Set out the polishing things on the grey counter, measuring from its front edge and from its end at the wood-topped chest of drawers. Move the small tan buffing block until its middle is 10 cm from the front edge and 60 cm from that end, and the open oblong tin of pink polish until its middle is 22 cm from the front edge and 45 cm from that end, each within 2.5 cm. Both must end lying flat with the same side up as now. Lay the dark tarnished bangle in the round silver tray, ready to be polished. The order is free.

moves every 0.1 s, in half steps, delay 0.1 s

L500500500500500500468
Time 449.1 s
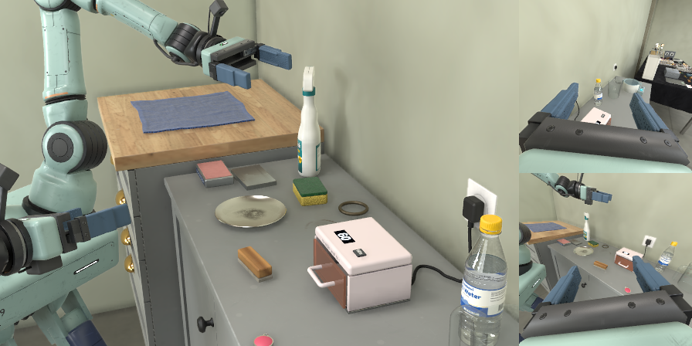C522 R442602462559513580579471446094e360556459 L502572541571509430429513430094e394541605

L498516499503502503500
L494542498508504509500
L488576498513506517500
L482608496518510523500
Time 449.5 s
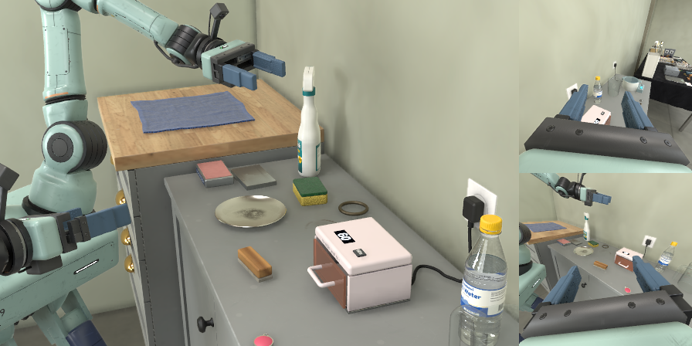C522 R442602462559513580579471446094e360556459 L502576541570512429428513432062e394541605

L479628495523510527500
L478640497524512529500
L476644496524512529500
L475646498524512529500
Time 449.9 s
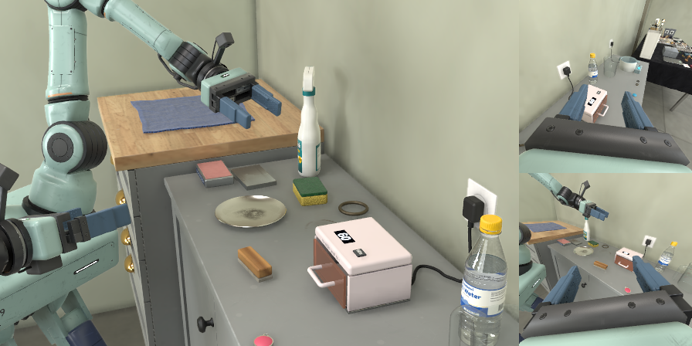C522 R442602462559513579579471446094e360556459 L498598541561532428422509438062e401541603

L475646498526512528500
L475646498527512526500
L475644498527512526500
L473644499527512526500
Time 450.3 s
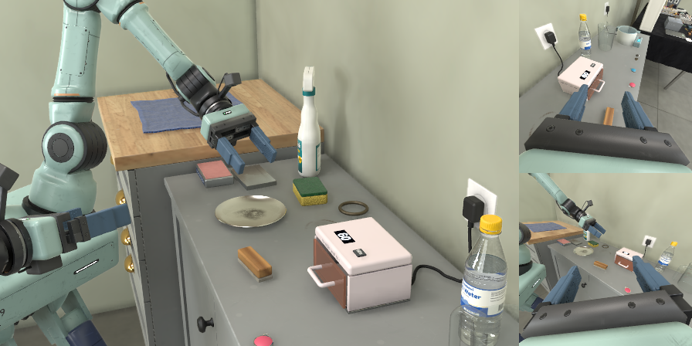C522 R442602462559513579579471446094e360556459 L495619540552549430418506444062e409541601

L473642499530512525500
L471640499530512525500
L473628499528510522500
L477608501525510521500
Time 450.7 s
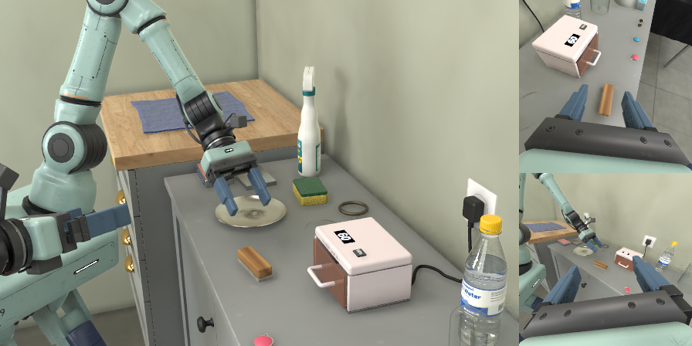C522 R442602462559513579579471446094e360556459 L490644540538567437413502450062e427544596

L483576501518506515500
hold
hold
hold
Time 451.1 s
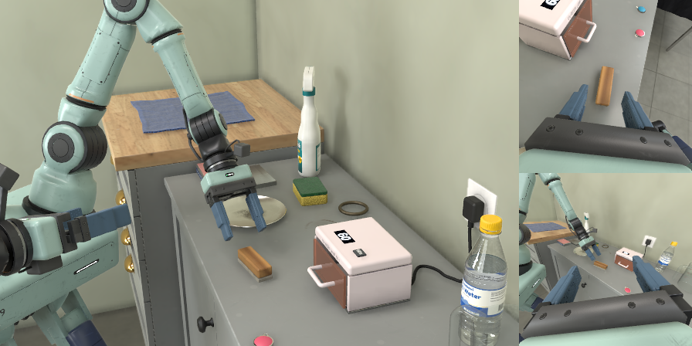C522 R442602462559513579579471446094e360556459 L488653540532574441412500453062e433546593

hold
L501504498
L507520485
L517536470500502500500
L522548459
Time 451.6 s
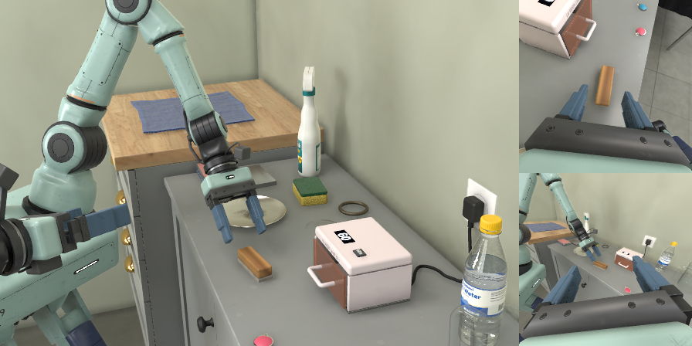C522 R442602462559513579579471446094e360556459 L488655539532574441412500453062e434547593

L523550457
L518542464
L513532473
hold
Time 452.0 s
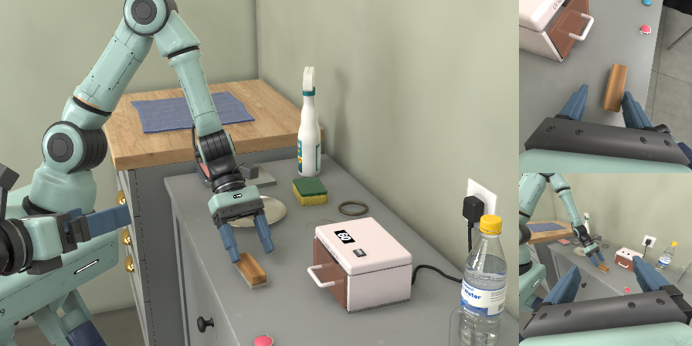C522 R442602462559513579579471446094e360556459 L492662533531575441411500454062e444552588

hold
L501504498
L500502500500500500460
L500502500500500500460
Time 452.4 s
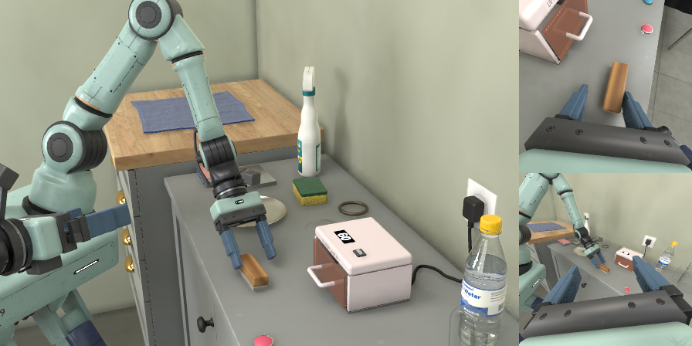C522 R442602462559513579579471446094e360556459 L492664531531574441411500454062e446553586

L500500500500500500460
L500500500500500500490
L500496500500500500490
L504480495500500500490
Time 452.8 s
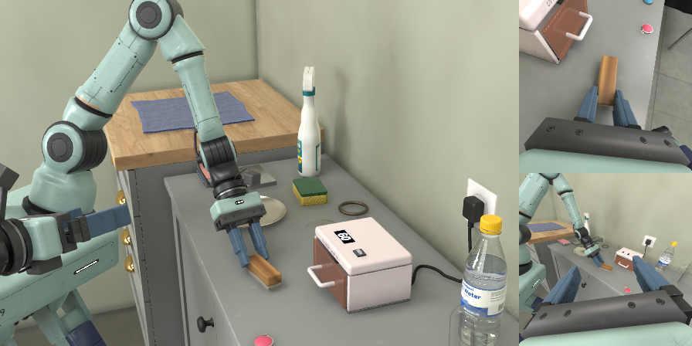C522 R442602462559513579579471446094e360556459 L492664531531574441411500454030e446553586

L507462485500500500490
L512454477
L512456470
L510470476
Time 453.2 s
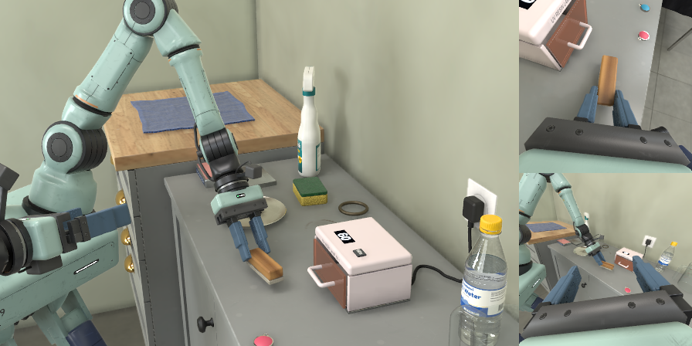C522 R442602462559513579579471446094e360556459 L494659529531575441411500454030e444552587

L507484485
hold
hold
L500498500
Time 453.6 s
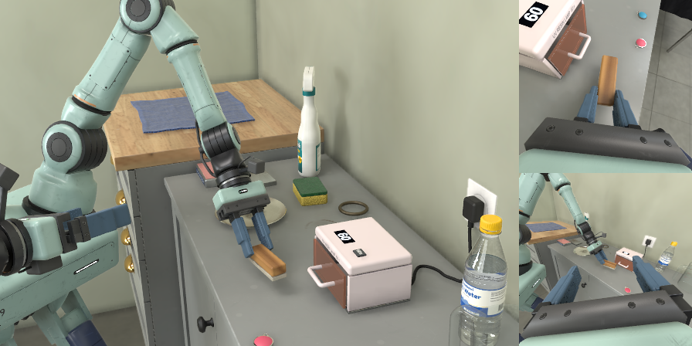C522 R442602462559513579579471446094e360556459 L495656527531574441411500454029e442551587

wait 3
L503512486
L506524475
L508534469
L506538475
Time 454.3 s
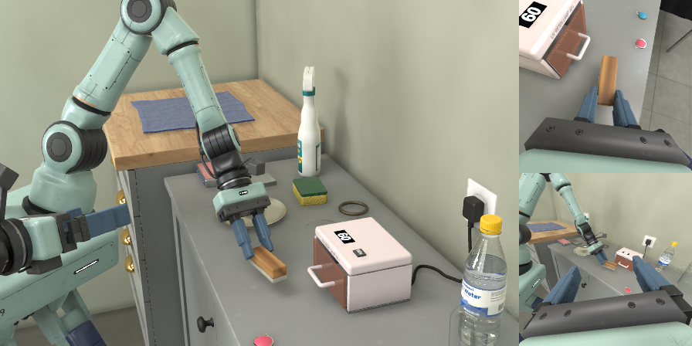C522 R442602462559513579579471446094e360556459 L495658524531574441411500454029e445552585

L505534485
L503528492
L501518498
L501510498500500500529
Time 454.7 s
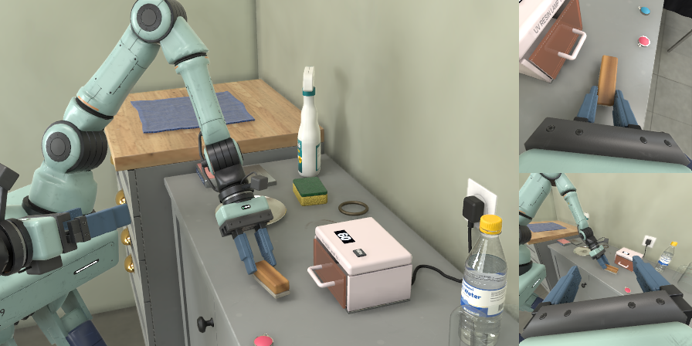C522 R442602462559513579579471446094e360556459 L496663522531575441411500454029e448555582

hold
L500502500
hold
hold
hold
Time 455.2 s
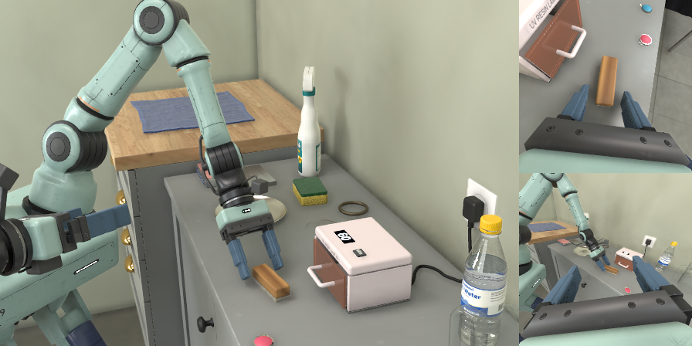C522 R442602462559513579579471446094e360556459 L496664522531574441411500454058e449556582

L501474503500496500500
L504448508502492501500
L516432527505480504500
L530436550508470507535
L547454575510460508500
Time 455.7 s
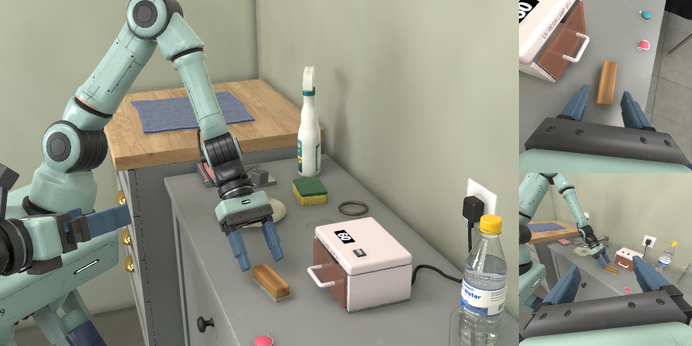C522 R442602462559513580579471446094e360556459 L497658523533575443413500450058e445552584

L560474592512454508500
L567492603510450508500
L569498608508450507500
L569500610506450506500
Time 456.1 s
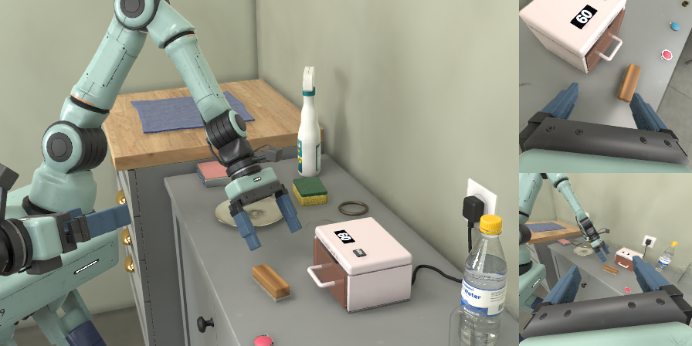C522 R442602462559513580579471446094e360556459 L504653536541580456427500432093e439549589

L567500609504450506500
L567500609503448505500
L567500609503448505500
L567500609501448503500
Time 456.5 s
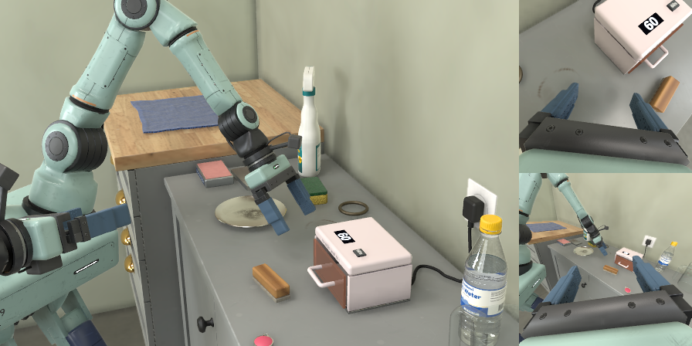C522 R442602462559513579579471446094e360556459 L516653555550582472451500413093e440549587

L567498609501448498500
L566502611499448496500
L566504611498448493500
L564508610499450491500
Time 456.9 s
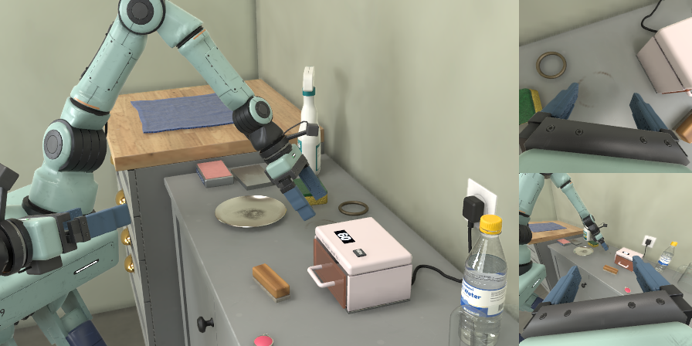C522 R442602462559513579579471446094e360556459 L526653571555582485474500403093e442550585

L563510608499450489500
L558512598500452487500
L549510586500456487500
L535508560501468490500
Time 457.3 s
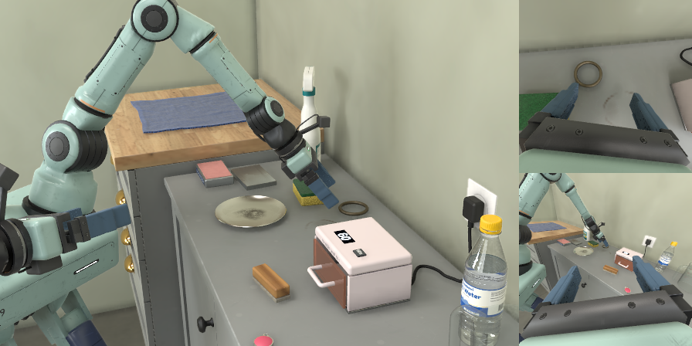C522 R442602462559513579579471446094e360556459 L536655589562579502504500400093e448555588

L520504534
L510500514501492496500
hold
hold
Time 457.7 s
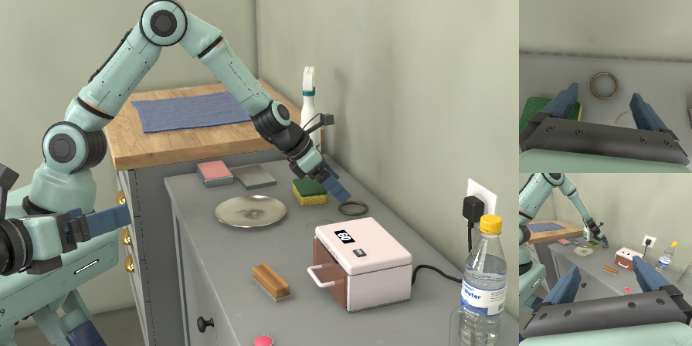C522 R442602462559513579579471446094e360556459 L540655595564576510515500401093e450557589

hold
L517520499
L533538503
L547552505
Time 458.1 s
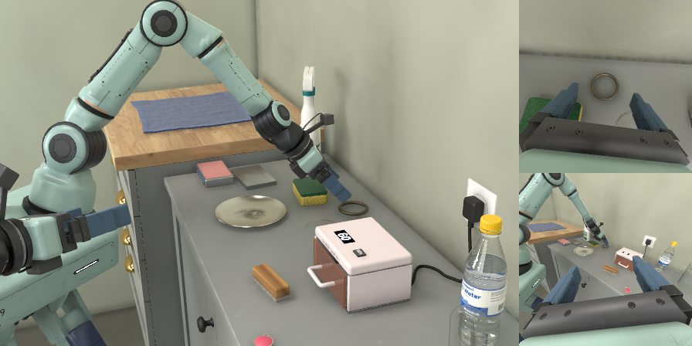C522 R442602462559513579579471446094e360556459 L541656595564576510516500401093e452559589

L549552506
L541542503
L528532503
L518518502
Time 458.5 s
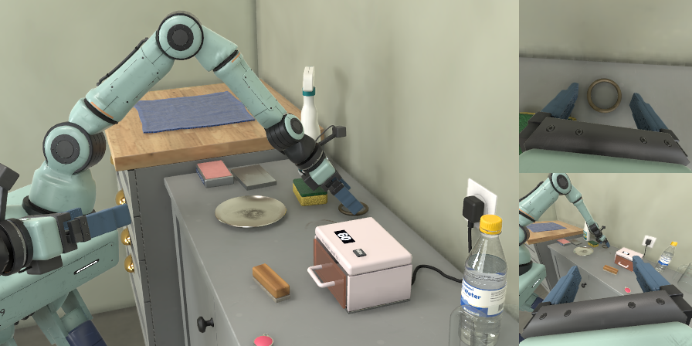C522 R442602462559513579579471446094e360556459 L548664596564576510516500401093e459566590

hold
hold
L500500500501502498460
L500500500500502500460
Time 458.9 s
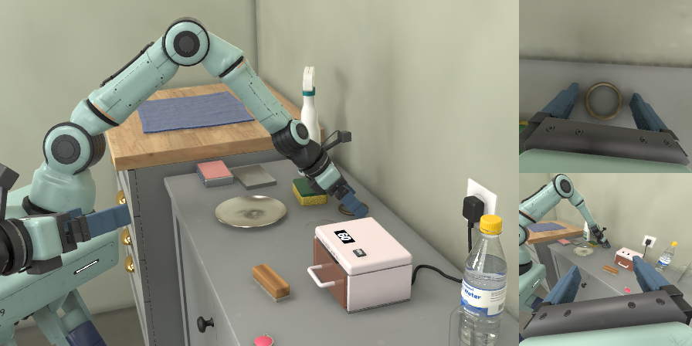C522 R442602462559513579579471446094e360556459 L550666597564576510516500401093e460567590

L500500500500500500460
L501500498500500500490
L498494499500500500490
L489470501500500500490
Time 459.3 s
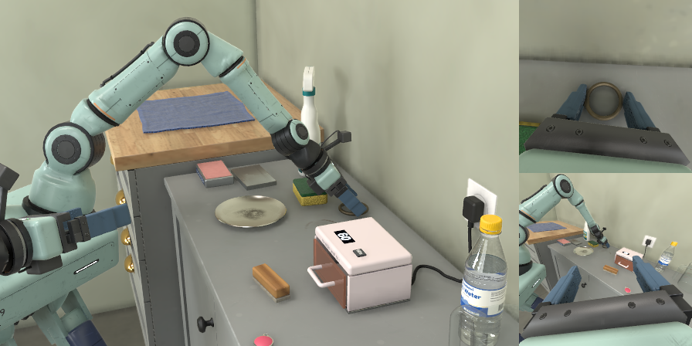C522 R442602462559513579579471446094e360556459 L550666597564576510515500401067e460567590

L479442499
L463430498
L451436496
L458458499
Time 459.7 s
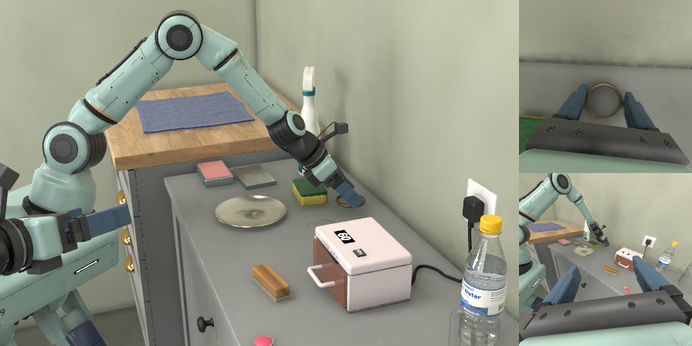C522 R442602462559513580579471446094e360556459 L547659596564576510515500401066e456562587

hold
hold
hold
hold
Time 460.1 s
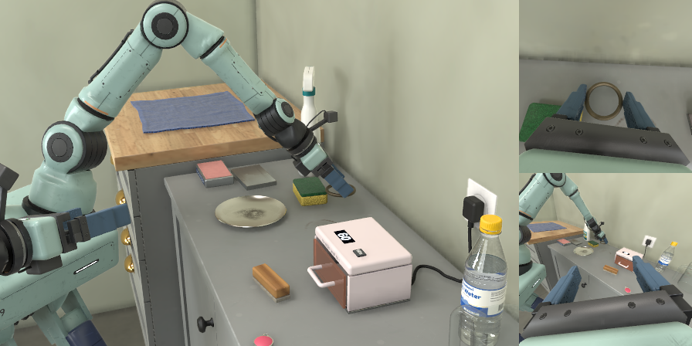C522 R442602462559513580579471446094e360556459 L542654596564576510515500401066e451557587

hold
L479498499500486500500
L456496500500474500500e479480482
L429494499500460500500e465472484
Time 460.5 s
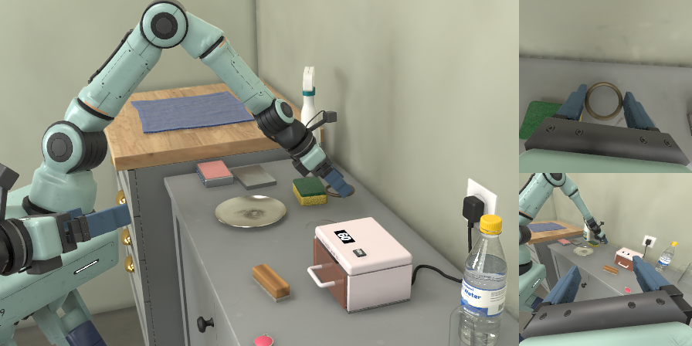C522 R442602462559513579579471446094e360556459 L540654596564576513520500402066e449556586

L413494500500454500500e460470493
L403498501500450500500
L397498499500448500500
L395500498502448501500
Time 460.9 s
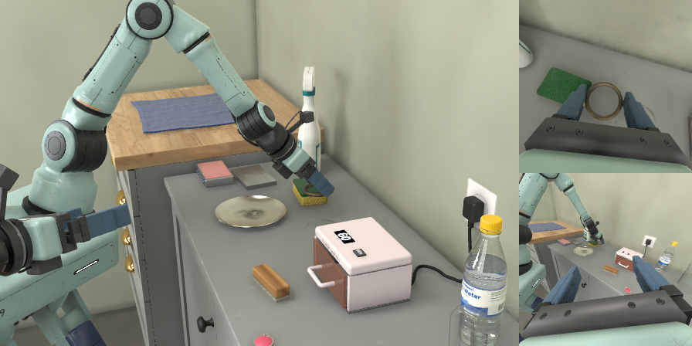C522 R442602462559513580579471446094e360556459 L528653596560576527542499409066e445552585

L394500496502448501500
L393502498501448503500
L396502496499448502500
L401508498500448500500
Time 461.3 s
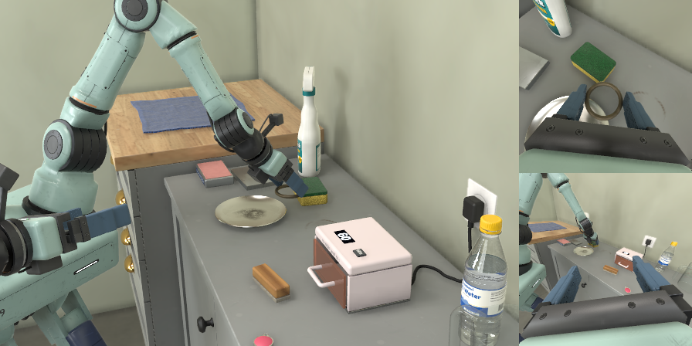C522 R442602462559513580579471446094e360556459 L509653595548576544568500427066e439549586

L408514497500448500500
L418524498500448500500
L429534497500450500500
L444544498500458500500
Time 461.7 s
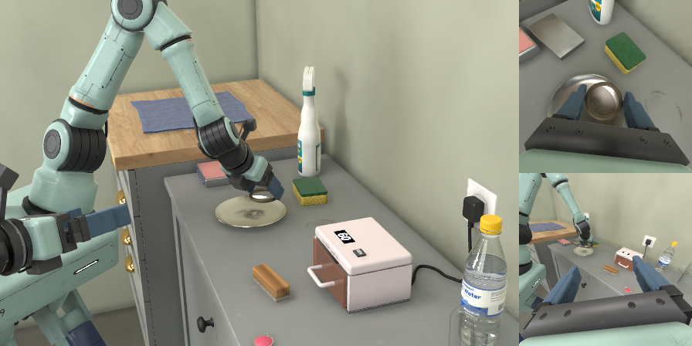C522 R442602462559513579579471446094e360556459 L496655595536576555584499446066e439548585

L456550498500468500500
L471548499
L483538501499490502500
L494526500
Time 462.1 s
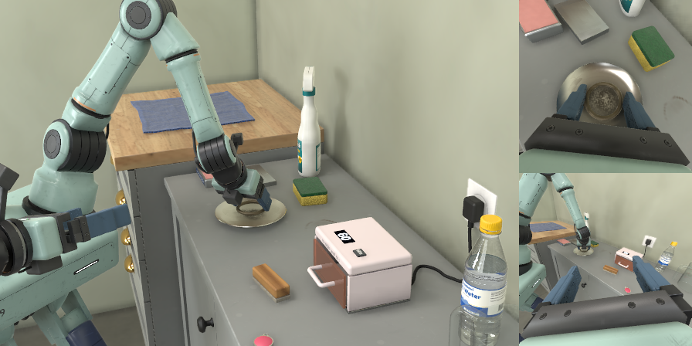C522 R442602462559513579579471446094e360556459 L489663594526576560592499461066e444552578

L497514501500500500517
L500506500500500500500
hold
hold
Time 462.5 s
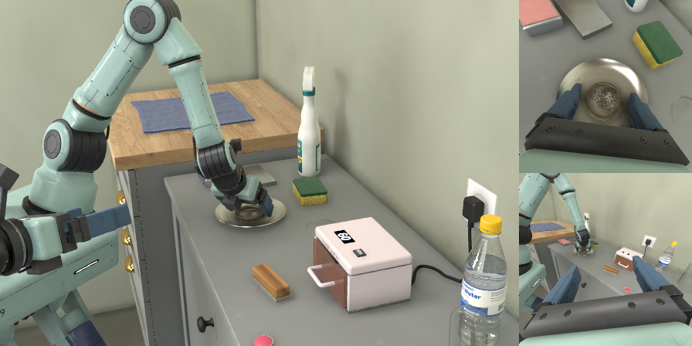C522 R442602462559513579579471446094e360556459 L489665594525576560592500462083e446553576

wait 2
L497472508500498500500
L492444518500494500500
L478418545498480499500
L463412572497466501506
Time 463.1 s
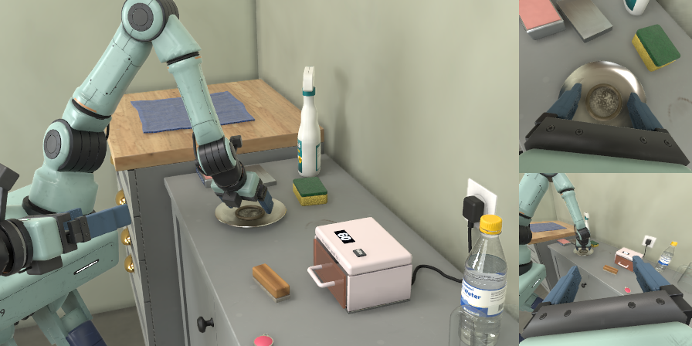C522 R442602462559513580579471446094e360556459 L488660596524576561593500463083e441550582

L452428600497454501500
L441452617495450503500
L438476629496448501500
L434492634496448501500
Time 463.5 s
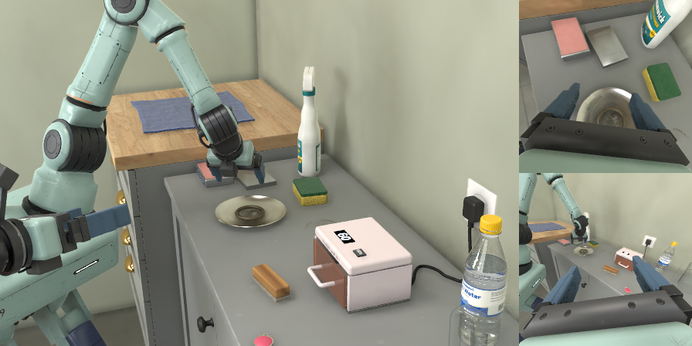C522 R442602462559513580579471446094e360556459 L481649611509577563599500486089e431546594

L434502634497446501500
L436508628497448501500
L443512612497452501500
L454514592498458499500
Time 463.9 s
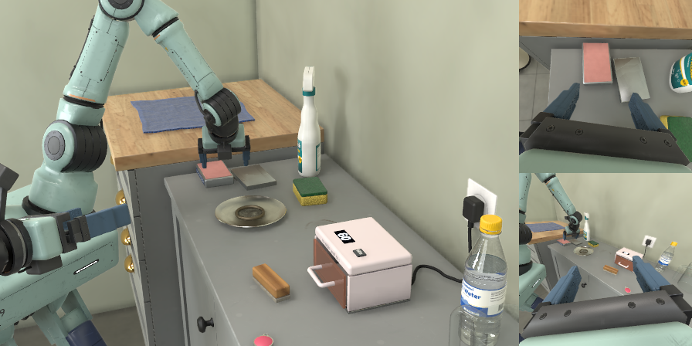C522 R442602462559513580579471446094e360556459 L471649629493579561599500512089e428545598

L469510559498472499500
L485504533
hold
hold
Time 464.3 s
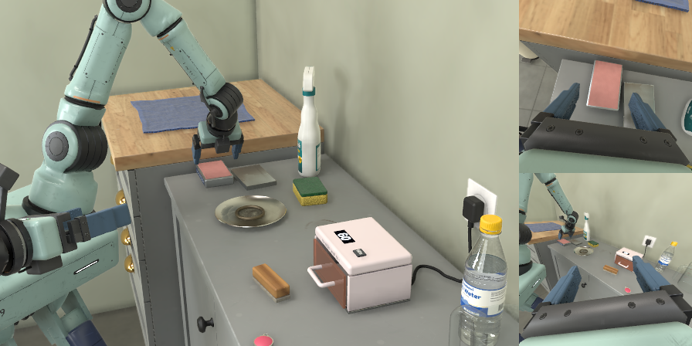C522 R442602462559513579579471446094e360556459 L465651641482579558595500530089e430546598

L500500500
hold
L499512508
L496532524
L491550539
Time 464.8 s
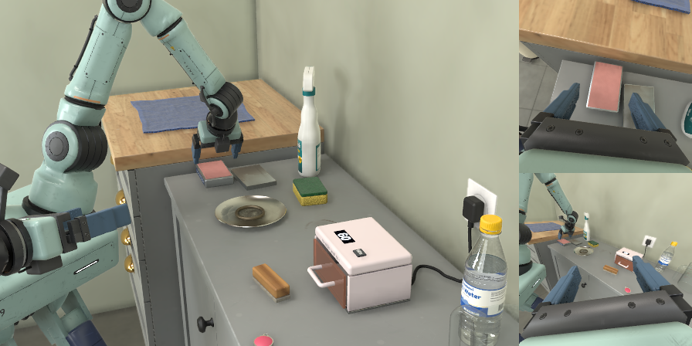C522 R442602462559513579579471446094e360556459 L465651642481579558595500530089e430546598

L489558545
L490552541
L491542533
L494528523
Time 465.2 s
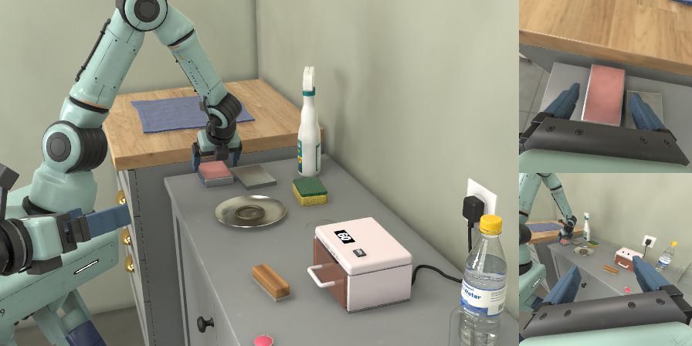C522 R442602462559513579579471446094e360556459 L464659648481579558595500530089e439550595

hold
hold
hold
L500500500501500498460
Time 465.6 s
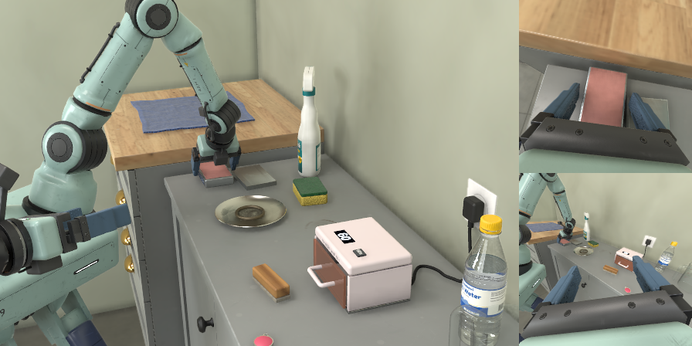C522 R442602462559513579579471446094e360556459 L463663651481579558595500530089e443552593

L500500500500500500460
L500500500500500500460
L500500500500500500490
L502484494500500500490
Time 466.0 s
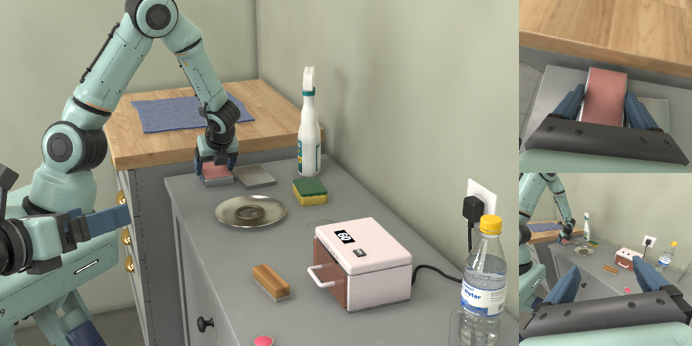C522 R442602462559513579579471446094e360556459 L463663651481579558595500530074e443552593

L507458485500500500490
L515438473
L523432463
L521446463
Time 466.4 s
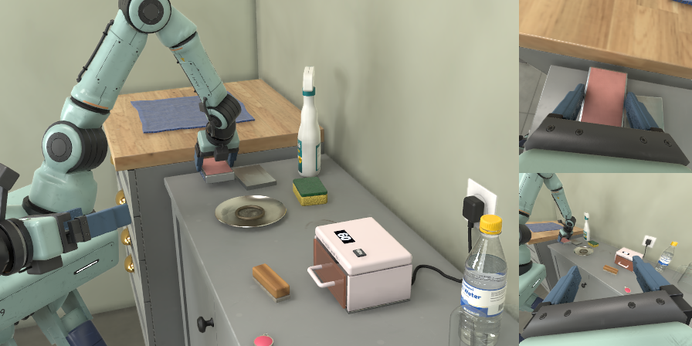C522 R442602462559513580579471446094e360556459 L464657648482579558595500530074e435548596

L515468473
hold
hold
hold
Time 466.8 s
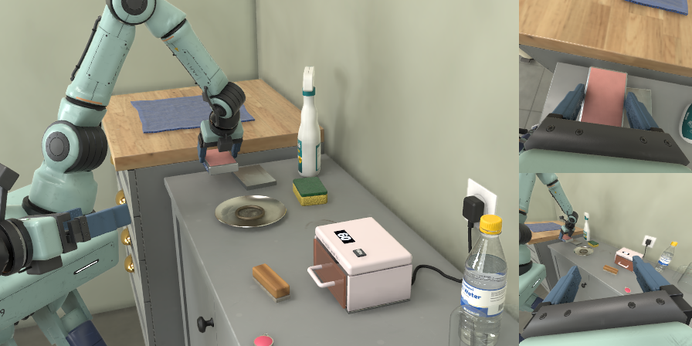C522 R442602462559513580579471446094e360556459 L467652644481579558595500530074e432547597

hold
L513496479500510500500
L530492455500520500500
L550488422500532500500
L563488401500540500500
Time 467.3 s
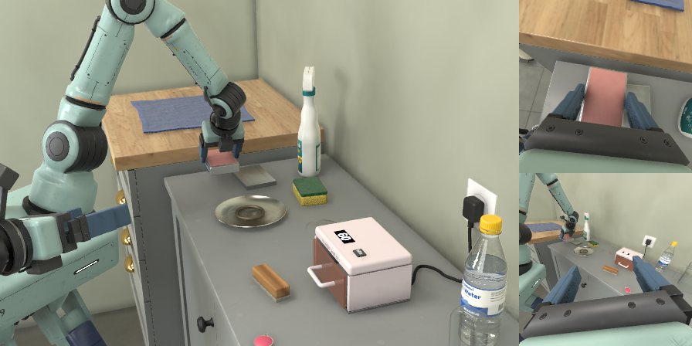C522 R442602462559513579579471446094e360556459 L469651642484579559596500526074e431547597

L572490385500544500500
L577492378500546500500
L578494376500546500500
L576496374500546500500
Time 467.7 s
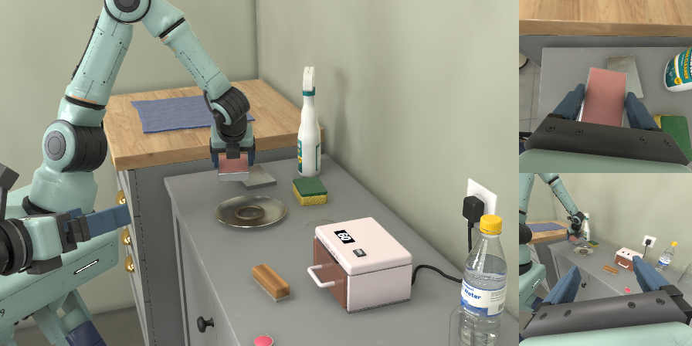C522 R442602462559513579579471446094e360556459 L479649626497579561600500504074e432546595

L576498374500546500500
L576500374500546500500
L578500374500546500500
L576500374500546500500
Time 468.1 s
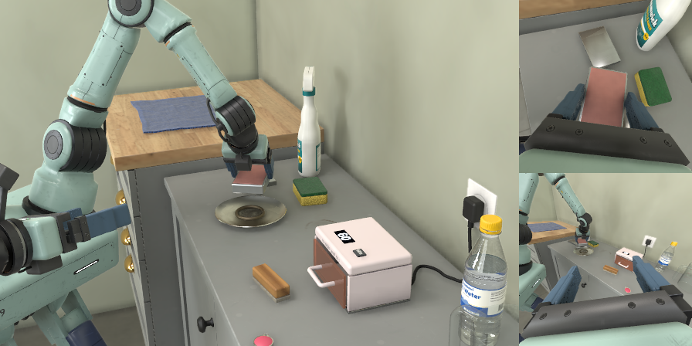C522 R442602462559513579579471446094e360556459 L492649606513579560598500479074e437548589

L577500372500546500500
L575502371500546500500e527516437
L574510375500546500500e529520434
L569520382499546497500
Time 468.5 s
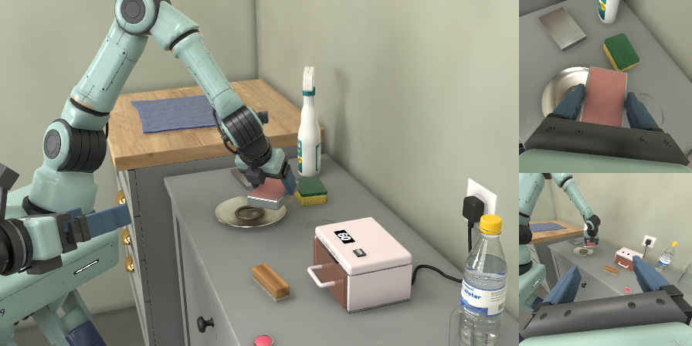C522 R442602462559513579579471446094e360556459 L506649583528579554588501452074e443551577

L562534396499546497500
L550544414498544499500
L536552438500536500500
L524554460500524500500
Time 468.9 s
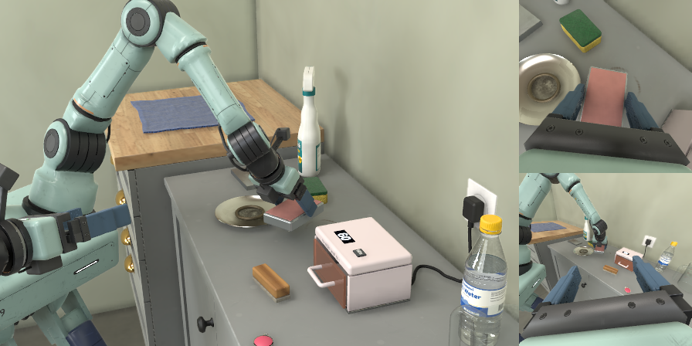C522 R442602462559513579579471446094e360556459 L515654569540579546576500434074e447554570

L513546479
L506536489
L503522497
L501514498500500500520
